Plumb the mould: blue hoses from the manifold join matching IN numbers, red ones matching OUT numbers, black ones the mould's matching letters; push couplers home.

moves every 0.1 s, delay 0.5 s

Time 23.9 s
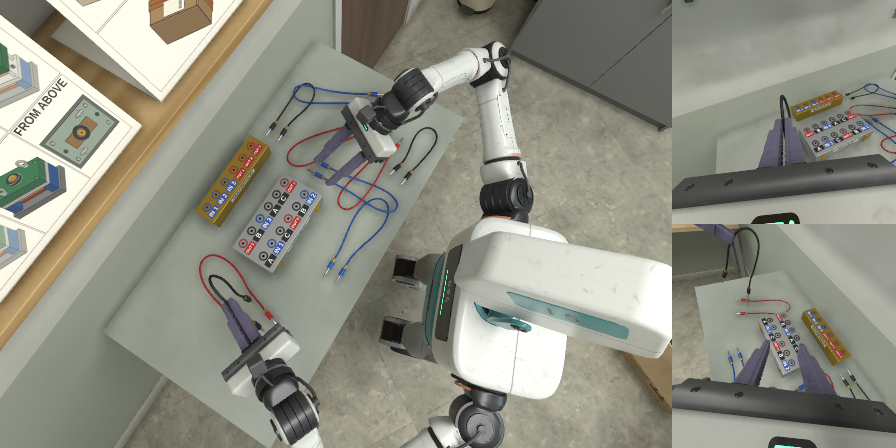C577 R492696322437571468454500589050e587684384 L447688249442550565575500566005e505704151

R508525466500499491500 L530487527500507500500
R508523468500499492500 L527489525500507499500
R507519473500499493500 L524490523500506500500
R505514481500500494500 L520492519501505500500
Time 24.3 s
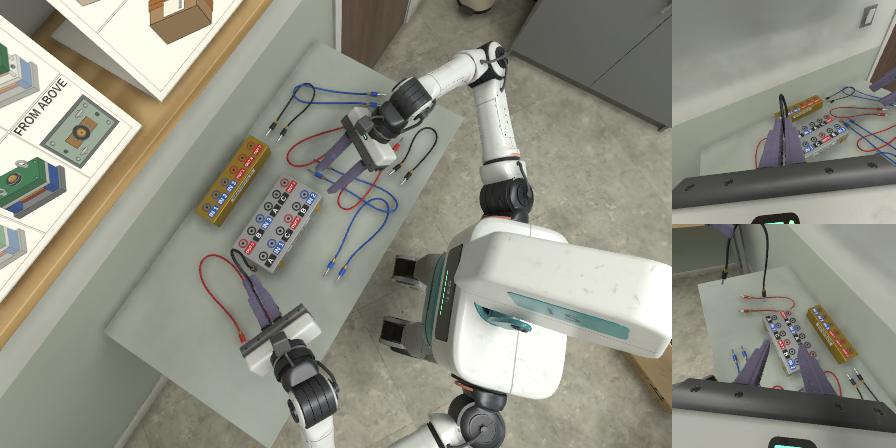C577 R494700317441574467454502589055e585684384 L460682261450550570581500558005e501700158

R503508489500500496500 L517494516501505500500
R501504495 L514496513500504500500
R500501499 L512497510500503500500
L508498507
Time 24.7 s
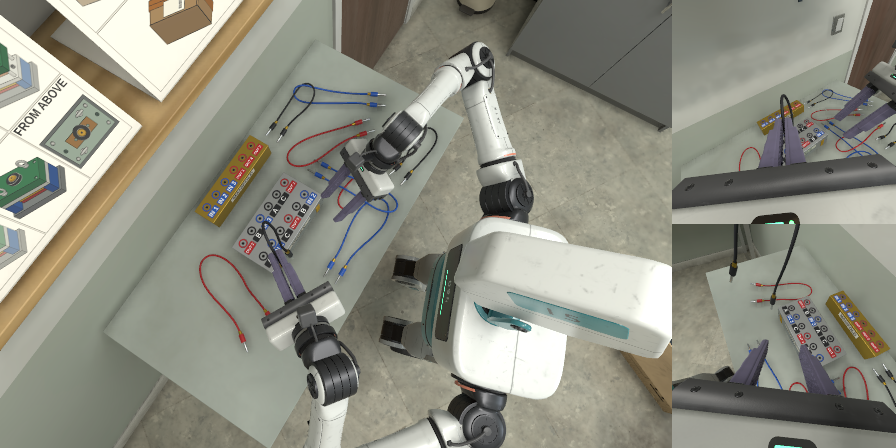C577 R497710303451581467454508588056e576681381 L472676273458550575587500549005e498695167

L504499504
hold
hold
L500500500
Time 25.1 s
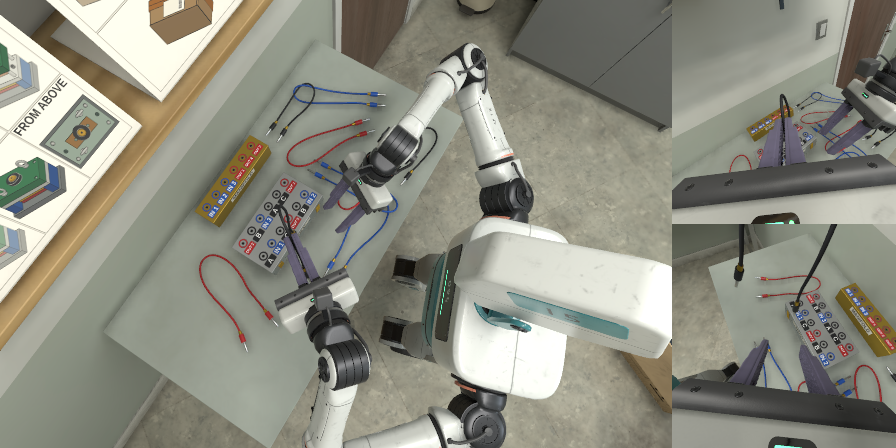C577 R498713299455583467454510588056e571679379 L479674280462550578590500544005e497692173

hold
hold
hold
hold
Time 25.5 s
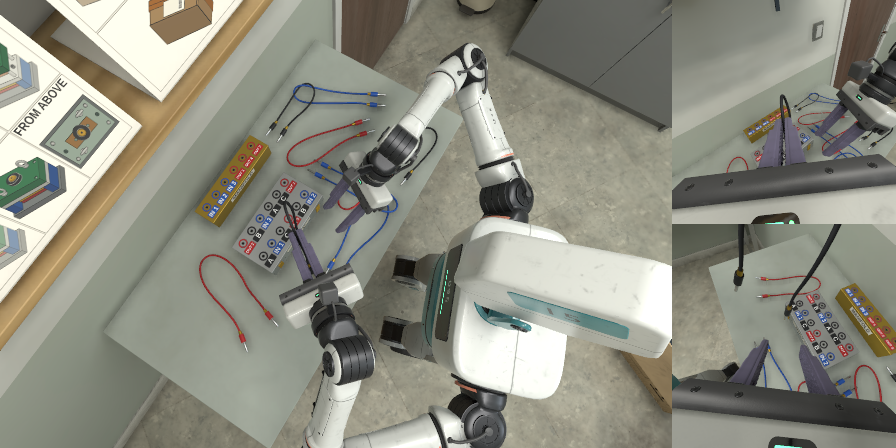C577 R498713299455583467454510588056e571679379 L481673281463550578590500543005e496691175

hold
hold
hold
hold
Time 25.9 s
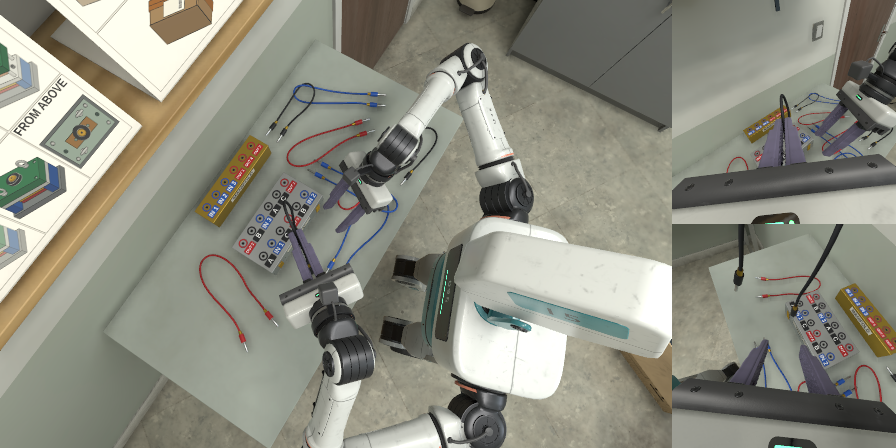C577 R498713299455583467454510588056e571679379 L481673281463550578590500543005e496691175

hold
hold
hold
hold
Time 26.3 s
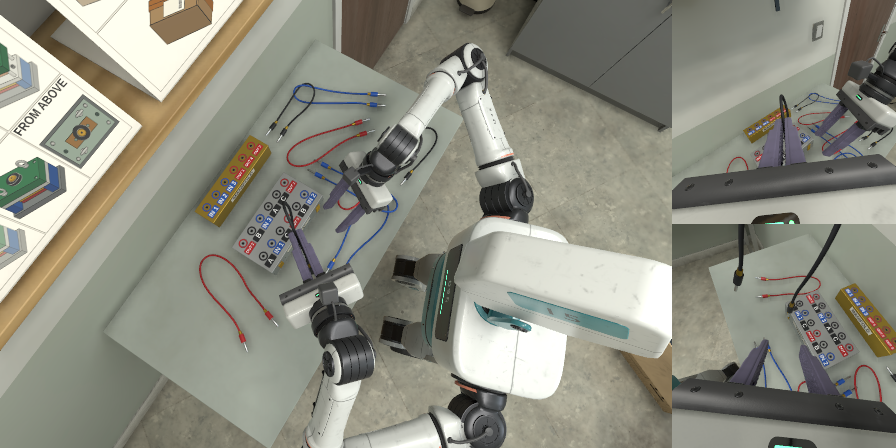C577 R498713299455583467454510588056e571679379 L481673281463550578590500543005e496691175

hold
hold
hold
hold
